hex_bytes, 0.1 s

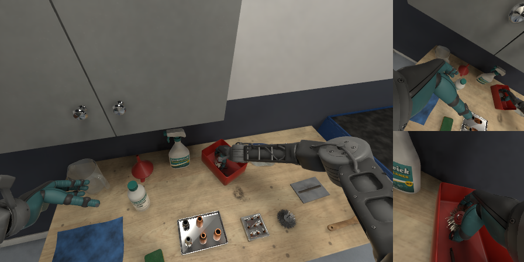R 121 783 535, -15 99 -4, -18 1 98, 68, tips 14 8 124, 21 93 125, 4 87 125, -12 87 122. L -277 436 201, 70 64 32, 66 -42 -62, 96, tips 15 12 123, 21 -106 124, 4 -106 125, -13 -107 122. Base. Head -31 46. Camera 826, 0 72 70, 100 0 0

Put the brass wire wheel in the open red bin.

80080080080080080010A8067EC80180080080080080C801800800800800800800800800800000800800800800800800800800800800800800800800800800800
